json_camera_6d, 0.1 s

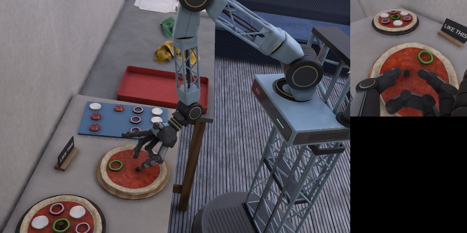R -131 170 1515, -69 73 -2, -59 -54 59, 38, tips 0 -29 176, 30 128 154, 0 32 178, -30 -25 119. Camera 1162, 12 -77 -62
{"arm": {"position": [-0.131, 0.170, 1.515], "rotation": [-0.419, -0.422, -0.804, -0.594, -0.542, 0.594], "gripper": 0.038, "thumb": [0.000, -0.029, 0.176], "index": [0.030, 0.128, 0.154], "middle": [0.000, 0.032, 0.178], "ring": [-0.030, -0.025, 0.119]}}

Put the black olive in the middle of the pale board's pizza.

{"arm": {"position": [-0.129, 0.172, 1.513], "rotation": [-0.479, -0.477, -0.737, -0.446, -0.591, 0.672], "gripper": 0.038, "thumb": [0.000, -0.029, 0.176], "index": [0.030, 0.129, 0.153], "middle": [0.000, 0.031, 0.178], "ring": [-0.030, -0.025, 0.119]}}
